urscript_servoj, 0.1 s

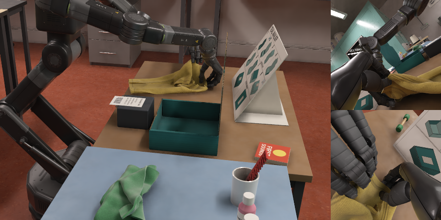R joints 75 7 -83 40 89 -60 3, 600 -22 798, -39 6 -92, 81 50 -31, 12, tips 15 33 124, 21 59 125, 4 60 125, -13 60 122, -28 62 109. L joints 44 22 -41 62 132 -59 -94, 550 16 874, 14 -79 -60, -11 59 -80, 0, tips 14 -39 125, 22 -50 126, 3 -49 126, -12 -47 121, -27 -49 110. Torso joints 284. Base. Camera 685 -1744 1468, -13 89 -43, 99 16 3
servoj([1.3144, 0.1270, -1.4571, 0.6949, 1.5528, -1.0473, 0.0587]) # right
rq_move(224) # right
set_thumb([0.015, 0.033, 0.124]) # right
set_index([0.021, 0.059, 0.125]) # right
set_middle([0.004, 0.060, 0.125]) # right
set_ring([-0.013, 0.060, 0.122]) # right
set_little([-0.028, 0.062, 0.109]) # right
servoj([0.7715, 0.3763, -0.7219, 1.0737, 2.3033, -1.0247, -1.6337]) # left
rq_move(255) # left
set_thumb([0.014, -0.039, 0.125]) # left
set_index([0.022, -0.050, 0.126]) # left
set_middle([0.003, -0.049, 0.126]) # left
set_ring([-0.012, -0.047, 0.121]) # left
set_little([-0.027, -0.049, 0.110]) # left
set_torso([0.284])
set_base([0.000, 0.000, 0.0000])

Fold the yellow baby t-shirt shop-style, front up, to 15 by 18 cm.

servoj([1.3106, 0.1522, -1.4631, 0.7471, 1.5370, -1.0303, 0.1174]) # right
rq_move(248) # right
set_thumb([0.016, 0.044, 0.120]) # right
set_index([0.020, 0.052, 0.123]) # right
set_middle([0.004, 0.056, 0.123]) # right
set_ring([-0.013, 0.055, 0.122]) # right
set_little([-0.028, 0.057, 0.109]) # right
servoj([0.7721, 0.3773, -0.7221, 1.0755, 2.3031, -1.0239, -1.6324]) # left
set_thumb([0.016, -0.054, 0.120]) # left
set_index([0.021, -0.042, 0.123]) # left
set_middle([0.004, -0.045, 0.124]) # left
set_ring([-0.012, -0.046, 0.122]) # left
